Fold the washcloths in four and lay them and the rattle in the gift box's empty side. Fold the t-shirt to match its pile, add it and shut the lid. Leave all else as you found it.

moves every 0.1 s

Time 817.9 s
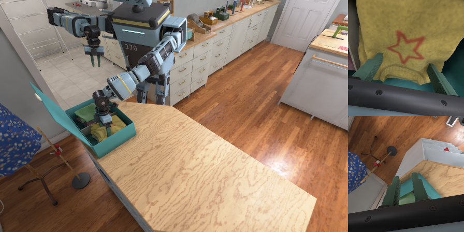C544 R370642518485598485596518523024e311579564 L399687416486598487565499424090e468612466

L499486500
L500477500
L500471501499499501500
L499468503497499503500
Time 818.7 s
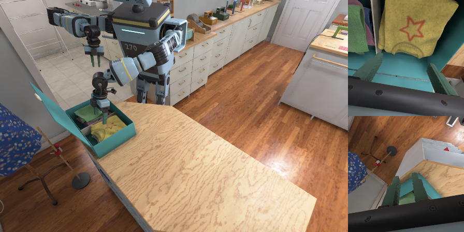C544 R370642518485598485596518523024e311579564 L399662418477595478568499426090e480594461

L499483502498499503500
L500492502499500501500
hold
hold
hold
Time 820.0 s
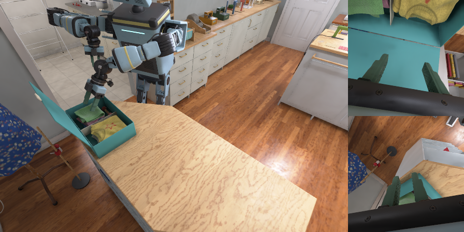C544 R369642518485598486596518523024e311580563 L390641417454576455569499428070e489582461

L486469497488499512500
L485471497489500512500
L480472492489500511500
L474473487488500511500e488504501
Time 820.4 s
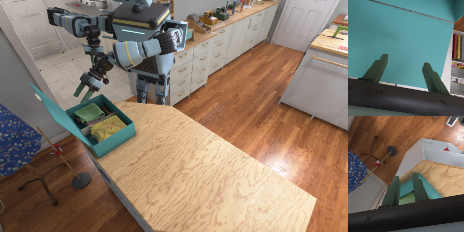C544 R370642518485598485596518523024e311579563 L382628415441558443570500428070e489580461

L472473486488500511500e484507501
L472473487488500512500e484511501
L473472487488500512500
L474474487488501511500
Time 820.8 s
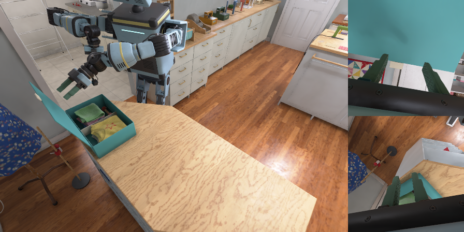C544 R369642518485598485596518523024e311579564 L370615410433535435570500428070e482584462

L479479490490500509500
L485485493493500507500
L492491496
L498498499499500501500
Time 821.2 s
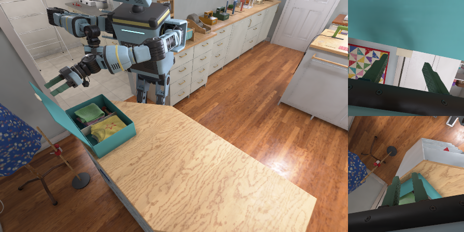C544 R369642518485598486596518523024e311579563 L362609407430521432569500428070e476589462

hold
L501501500
hold
hold
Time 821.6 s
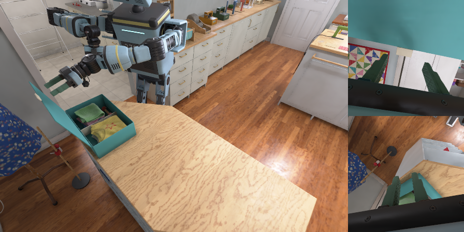C544 R369642518485598485596518523024e311579563 L362608407430521432569500428070e476589462

L497501497500500500493
L493502494
L488503490500501500494
L485504488
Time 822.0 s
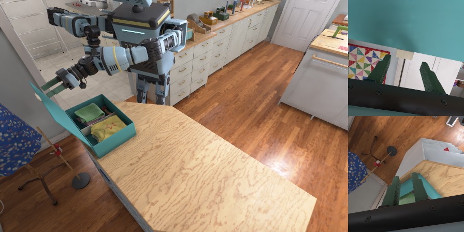C544 R370642518485598486596518523024e311579563 L359609403429521433569500427060e472590464

L485505487
L486504487
L488503490
L491502493
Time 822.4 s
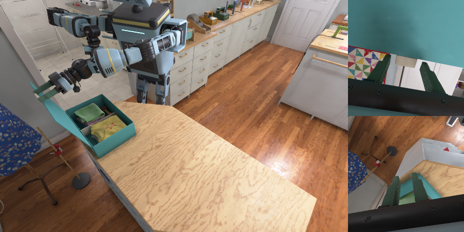C544 R369642518485598486596518523024e311579563 L352611399429521433569500427060e462593468

L496501496
Le498497502
hold
hold
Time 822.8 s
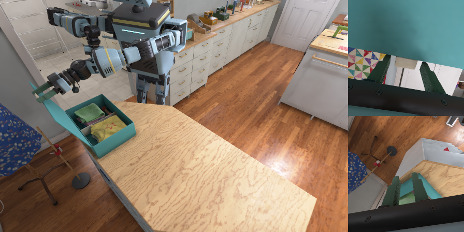C544 R370642518485598486596518523024e311579563 L352611398429521433569500427060e460593469

L500500500500500500497
L500500500500500500496
hold
hold
L500500500500500500497
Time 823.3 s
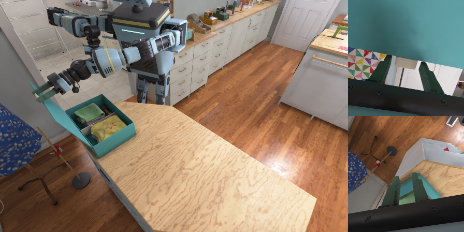C544 R370642518485598485596518523024e311579563 L352611398429521433569500427053e460593469

hold
L500500500500500500497
hold
L500500500500500500497
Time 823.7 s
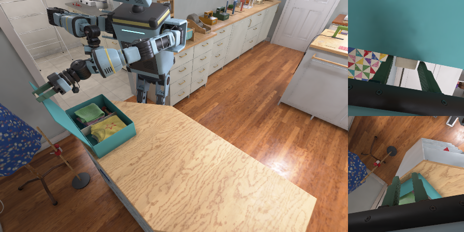C544 R369642518485598485596518523024e311579563 L352611398429521433569500427047e460593469

hold
L500500500500500500497
hold
L500500500500500500497
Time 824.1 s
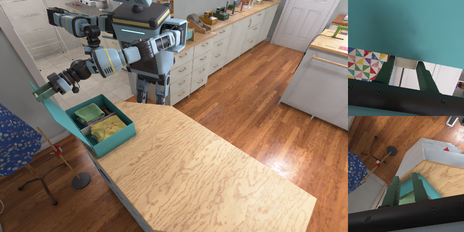C544 R369642518485598485596518523024e311579563 L352611398429521433569500427044e460593469

hold
L500500500500500500497
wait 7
L504498504501500499500
L509497508503500497500
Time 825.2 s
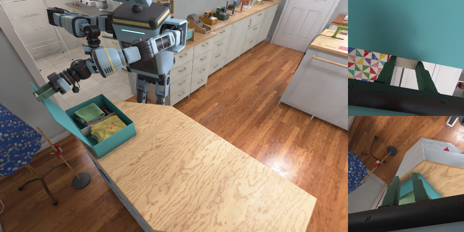C544 R369642518485598486596518523024e311579563 L352611398429521433569500427040e461592469

L514495514504501496500
L518495518505501495500
L520495519505500495500e525477494
L520496519504500495500e523478496
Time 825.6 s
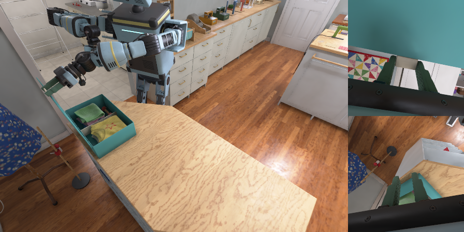C544 R370642518485598485596518523024e311579564 L360609406431532435569501428040e471584465

L519498519504501495500e523481497
L520499520504501495500e522484497
L520501521505501495500e521484498
L520502520505501495500e519485500
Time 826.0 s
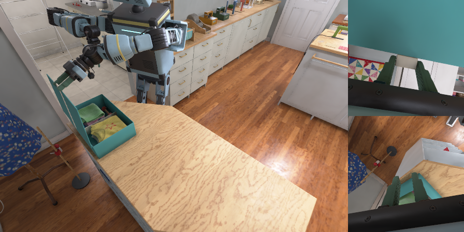C544 R369642518485598486596518523024e311579563 L369609414434541437569501427040e481576464

L520503520505501495500e518487500
L520505520505501494500e518488501
L520509520505500494500e516491500
L519507519504500495500e515491501
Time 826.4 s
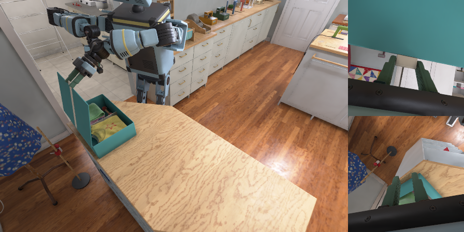C544 R369642518485598485596518523024e311579564 L378611423437550441569500427040e489571464

L519510519505501494500e514493501
L519510519505501494500e513493501
L518512519505500494500e512495501
L517514518504500495500e511497500
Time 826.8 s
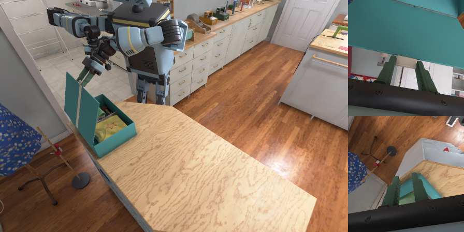C544 R370642518485598486596518523024e311579563 L386615429441558444569500427040e496569464

L513511514503501496500e509498500
L509510510502500497500e506500500
L504505505e502498501
hold
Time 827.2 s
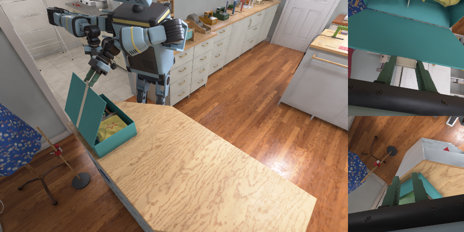C544 R370642518485598485596518523024e311579564 L392620435444563447569500427040e498568464

hold
L499501500
hold
hold
L501503502
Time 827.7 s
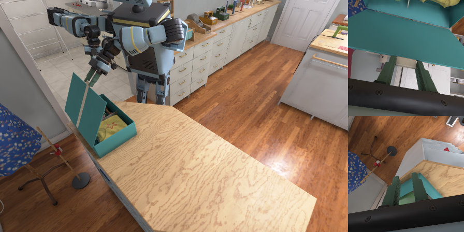C544 R370642518485598486596518523024e311579563 L392620435444563447569500427040e498568464

L504506505501501499500
L508510509
L511514512501500499500
L513516513
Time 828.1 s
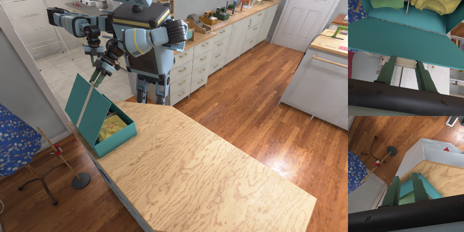C544 R370642518485598486596518523024e311579563 L396624439444564447569500427040e501569463

L512517512501500499500
L511518512
L511519512501501499500
L510520511502501499500e505506498
